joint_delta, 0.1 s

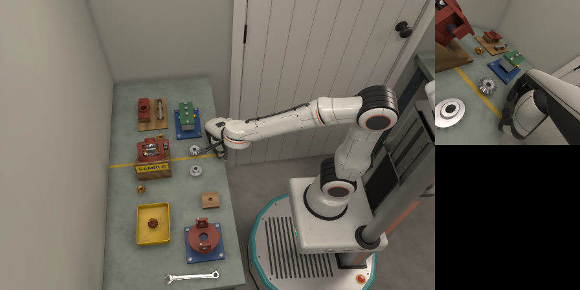R joints 12 -7 130 -63 52 76, 486 -202 -2, 2 -4 -100, 36 -93 5, 9, tips 24 45 154, 25 89 156, 9 62 105, -14 57 94, -30 56 84. Torso joints 349. Base. Camera 503 617 1147, -2 -59 -81, -100 4 0

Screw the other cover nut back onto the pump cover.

R500499500499500501499t500501500i500498500m500500500l500500500 B500500500
